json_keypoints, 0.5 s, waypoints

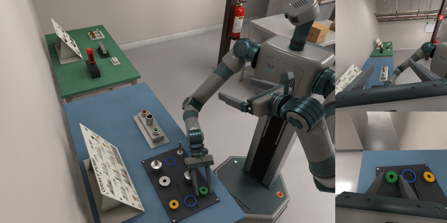R 642 30 25, 35 61 -71, 87 -49 0, 53. L 547 38 577, -24 -92 -31, -97 22 9, 128. Base. Camera 1185 405 1076, -50 -57 -65, -75 66 -1
{"right": {"points": [600.2, -42.8, 110.4, 610.2, 48.5, 24.8, 674.1, 12.3, 25.2]}, "left": {"points": [575.4, 148.9, 613.6, 475.1, 54.7, 583.1, 618.8, 22.0, 570.1]}, "base": [0.0, 0.0, 0.000]}

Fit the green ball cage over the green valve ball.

{"right": {"points": [599.1, -42.6, 120.5, 620.0, 42.4, 34.7, 663.0, 17.4, 34.9]}, "left": {"points": [575.4, 148.7, 613.7, 475.1, 54.5, 583.1, 618.9, 21.9, 570.2]}}
